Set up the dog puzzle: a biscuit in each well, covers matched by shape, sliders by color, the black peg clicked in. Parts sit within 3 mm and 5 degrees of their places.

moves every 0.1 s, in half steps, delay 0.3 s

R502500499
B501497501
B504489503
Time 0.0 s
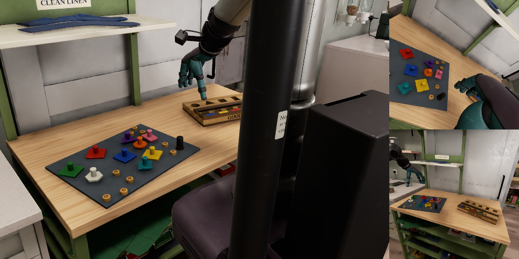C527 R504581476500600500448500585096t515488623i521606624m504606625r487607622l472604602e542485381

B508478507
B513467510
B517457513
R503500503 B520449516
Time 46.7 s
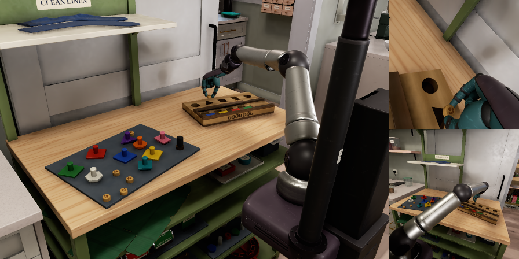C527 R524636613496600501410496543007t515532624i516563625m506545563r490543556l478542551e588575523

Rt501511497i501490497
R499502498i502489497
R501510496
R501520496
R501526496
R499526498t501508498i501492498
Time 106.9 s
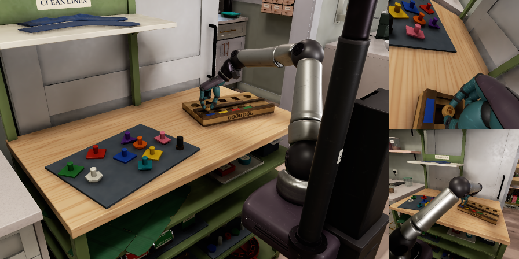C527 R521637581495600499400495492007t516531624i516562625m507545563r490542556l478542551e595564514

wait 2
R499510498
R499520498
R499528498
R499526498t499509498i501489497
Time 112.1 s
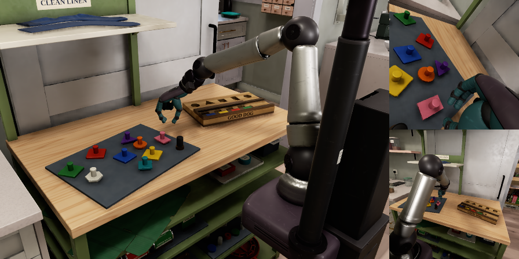C527 R481632531496600500402496517022t516527623i523564624m506564624r490541565l479539559e578543487

R405496376500518500500
R405496376500520500500i500501500
R405496374501520502500
R405496374501520502500
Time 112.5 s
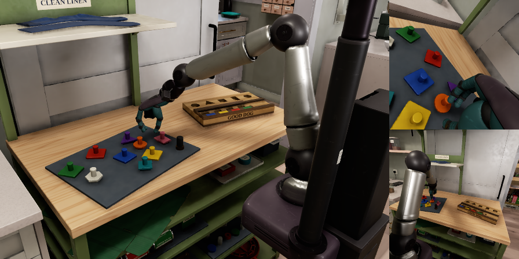C527 R467632515496600501403496526027t515526625i524568625m506568625r490541566l479539560e568540477

R407498373500518500500
R405498374500518500500
R407500375500518500500
R412504384501516502500
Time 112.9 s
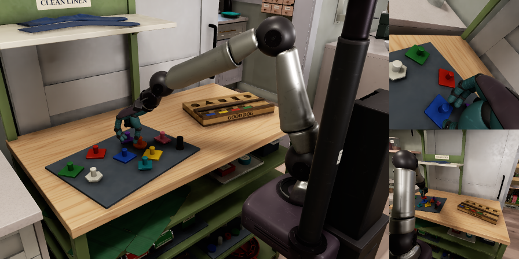C527 R450632493497600501407497537029t515525625i524569625m506568625r490541566l479539560e556540465

R424510395501512502500
R444522423501508502500
R465528450
R482524474500502500500
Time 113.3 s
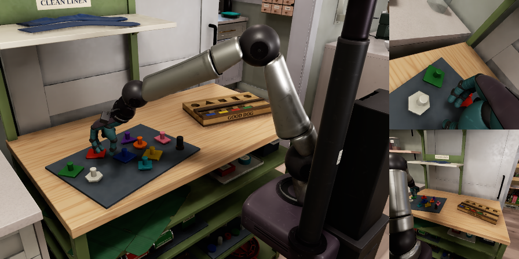C527 R436632475497600501411497545029t515525625i524569625m506568625r490541566l479539560e545544454

hold
hold
hold
hold
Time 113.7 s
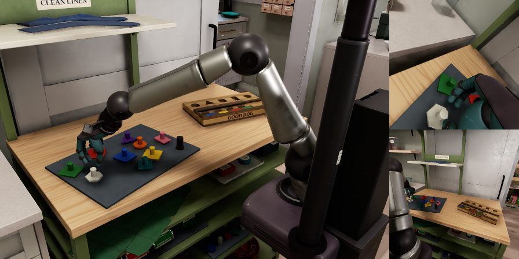C527 R429636466497600502412497547029t515525625i524569625m506568625r490541566l479539560e537548449

hold
hold
R504498501
R507498502
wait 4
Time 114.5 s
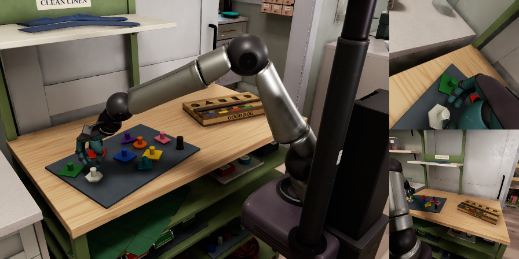C527 R429637466497600502412497547029t515525625i524569625m506568625r490541566l479539560e537548448

R502510499
R502524499
R502534499
R502536499
R504530501
R504522499t500506500i500495500m500495500
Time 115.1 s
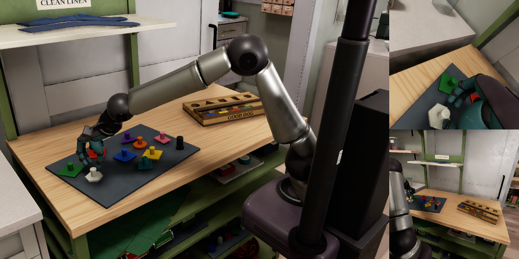C527 R430638466497600502412497547029t515525625i524569625m506568625r490541566l479539560e537548448

R504514499i500490500
R502508499t500506500i500495500m500495500
Rt500505500i500495500m500495500
Rt500504499m500498500
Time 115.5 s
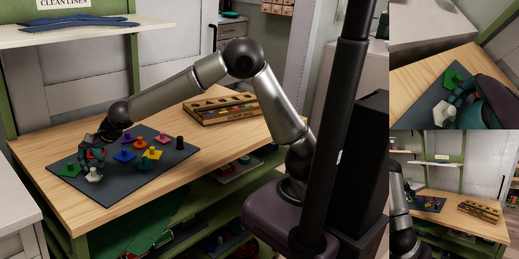C527 R430643466497600502412497547026t515526625i524568625m506567625r490541566l479539560e534550448

Rt501515495i498491498m500493497r500500498l500500498
Rt500504499i499498499m500498499r500499500l500500499
Rt501508498i499496499m500496499r500500498l500500498
Rt502511496i499493497m500495498r500500497l501500497
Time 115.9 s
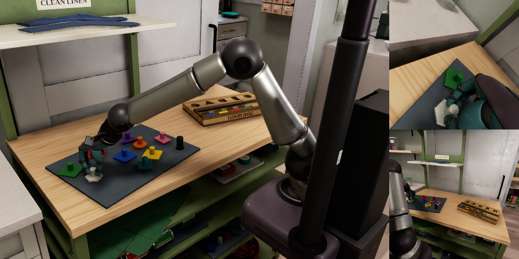C527 R430645466497600502412497547013t515533625i524560626m506561625r490541566l479539560e534550447

Ri499493498
Rt501510497r500500497l501501498
R502496499i499494498r500500497l500501498
R504480501l500500498
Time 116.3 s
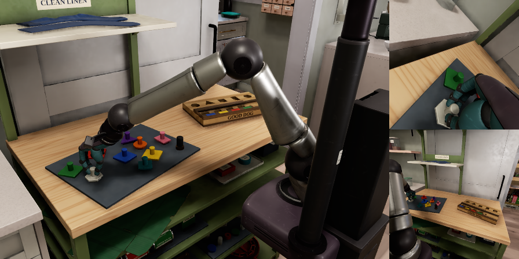C527 R430645466497600502412497547010t515535624i524560625m506560625r490540564l479539558e534550447

R507460502501502502500r500500497l500500498
R517434516501504502500t501509497m500496499l500501498
R533420534r500501498l500501498
R556424563502508499500t501509498i499495499
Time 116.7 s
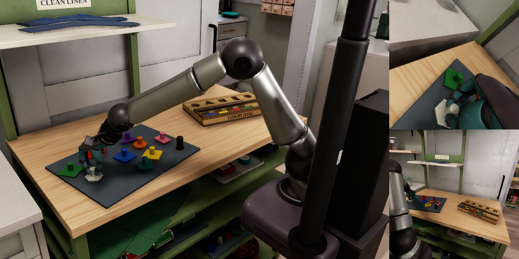C527 R430644466497600502412497547009t515535624i524559625m506559624r490540560l479540554e534550447

R576442588502510499500t501508498r499501499l500501499
R592466607502512499500r499501499l500501499
R598482615502514501500t501507498i499496499m499497499
R601492618502514501500t501505499i499497499m499498499r500501500
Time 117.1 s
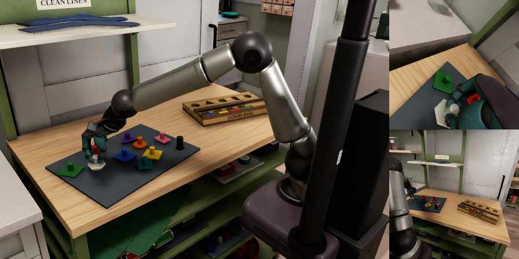C527 R433634471497600502413496549009t515535624i524559625m507559625r490541557l479541552e541546449

R603496618502516501500t501504499i499498499m500499499r500501501l501499501
R603498618502516501500t501503499r500500502l501499502
R603498618502516501500r500500502l501499503
R603498618504516499500i500497499m500499500r500499502
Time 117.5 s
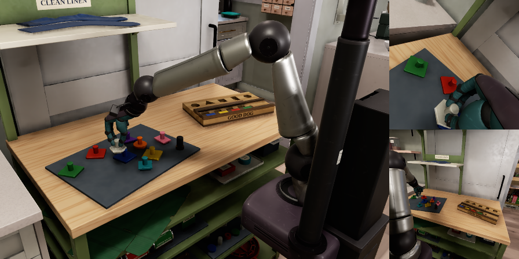C527 R447630488497600503417495555009t515535624i524559626m506559625r490542557l478542551e551541453

R603498618504516499500t500506499i500496499m500498500r500500501
R603498618504516499500t500507498m500497499r500500499l500500499
R603498618502516501500r500501498
R603498618502516501500i499496499
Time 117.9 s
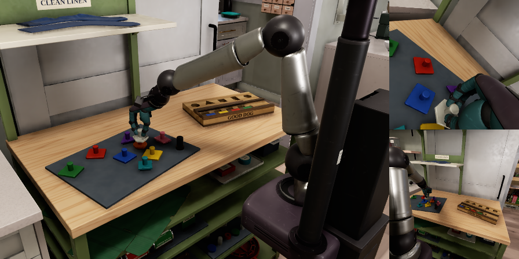C527 R463630506496600505422494562010t515534624i524560625m506560625r490542559l479541554e560538456

R603498618502516501500t501505499
R603498618504516501500t501504499
R601498618504516501500r500500501l500500501
R603498618504516501500i499497499m500499500r500499501
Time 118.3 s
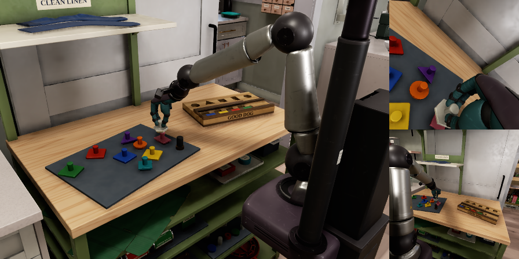C527 R479630525497600507427493568009t515535624i524559626m506559625r490542558l479541553e565537459

R603498618502516501500r500499502
R603498618502516501500l501500501
R603498618502516501500
R603498618504516501500
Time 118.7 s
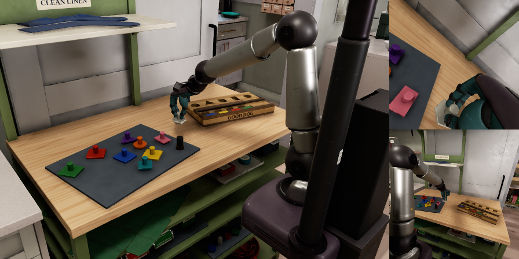C527 R494630543497600509434491574010t515534624i524559626m506559625r490542559l478541553e569537464

R603498618504516501500
R603498618504516501500t500504499i500497499
R601500616502514501500t500503499r500500501l500499501
R601500618502516501500
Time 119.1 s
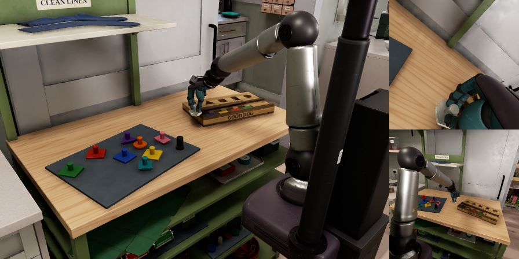C527 R510629562497599510440490580010t515534624i524559626m506560625r490541560l479541554e572538471

R601498618504516501500i499498499
R603498616504516501500t501505499
R603498616504516501500
R603498616504516501500i499497499m500498499r500500499
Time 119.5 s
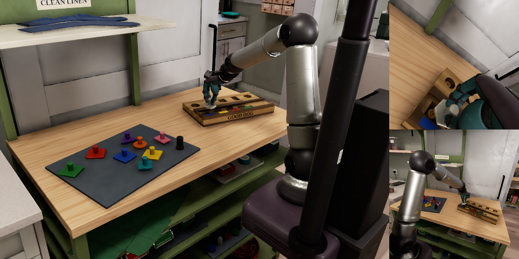C527 R525630580498599512447489584010t515534624i524559625m506560625r490541561l479540555e575541481

R601498616502516501500l500501499
R601498616502516501500t500505499i499496499m500497499
R601500616504514501500m500498499r500500499
R603500616504512501500i500497499
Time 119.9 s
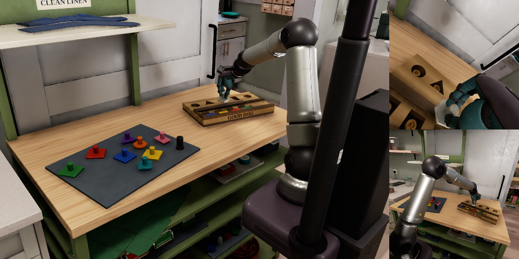C527 R539629597499599514453487588010t515535624i524560625m506560625r490541561l479540555e579545491

R600502615504512501500
R593510606t501504499
R582518595502508499500r500500501
R559530568t501503499i499498500m500499500l501500501
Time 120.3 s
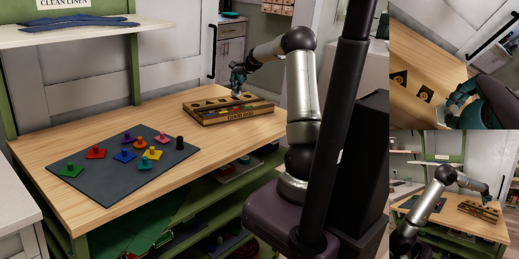C527 R555629615499599515461486591010t515534625i524559625m507559625r490541560l478541554e583553503

R539534541t500503499
R518528518r500500501
Rl500499501
Rt500502499i500498499r500500501
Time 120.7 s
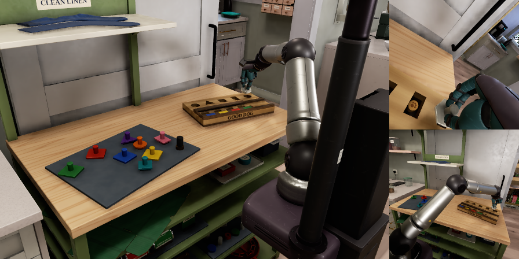C527 R569631632500599516465485593010t515534625i524559625m507559625r490541560l478541554e588564515

Rr500500501l500499501
Rr500499502l500500501
Rt500505499i499498499r500500501
Rt501507499i499497499m500498499r500500499l500501499
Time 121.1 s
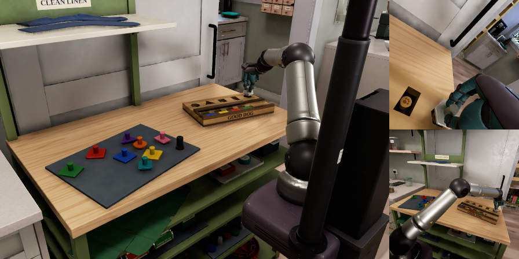C527 R573636636500599516466485593011t515534624i524559626m507559625r490541562l479540556e589567517

Rt501508498i499496499m500497499r500500497l501501498
R499496496l501501498
R496496495t500505499i500497499m499498499r499501498l500500498
Rt500503499l500500499
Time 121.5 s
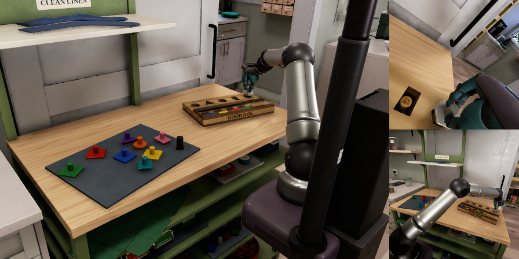C527 R573636636500599516466485593010t515534624i524559625m507559625r490541563l478540557e589567517

Rm500498499
Rl501500501
Rt501505499r500500501
hold
